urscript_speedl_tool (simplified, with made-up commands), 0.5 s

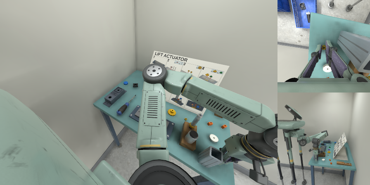R 348 461 92, 0 100 0, -92 1 38, 11. Base. Camera 486, 0 68 73, 100 0 0

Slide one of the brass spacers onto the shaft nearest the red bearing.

speedl(in_tool([-0.010, 0.037, -0.202, -0.02, 0.01, -0.03]), a=5)
rq_move(255)
set_base([0.000, 0.000, 0.000])
